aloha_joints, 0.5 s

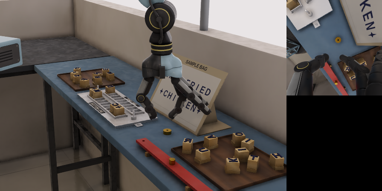R joints 61 37 -3 118 5 23 -7, 320 -514 90, 2 -2 -100, 48 -88 3, 32, tips 0 -29 176, 30 125 157, 0 27 178, -30 125 157. Torso joints 556. Camera -701 -1039 535, 82 47 -33, 50 -87 0
[1.066, 0.649, -0.048, 2.063, 0.094, 0.400, -0.122, 0.21, 0.000, -0.029, 0.176, 0.030, 0.125, 0.157, 0.000, 0.027, 0.178, -0.030, 0.125, 0.157, 0.556]

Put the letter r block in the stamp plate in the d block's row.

[1.139, 0.748, -0.108, 1.868, 0.156, 0.499, -0.053, 0.21, 0.000, -0.029, 0.176, 0.030, 0.125, 0.157, 0.000, 0.027, 0.178, -0.030, 0.125, 0.157, 0.556]
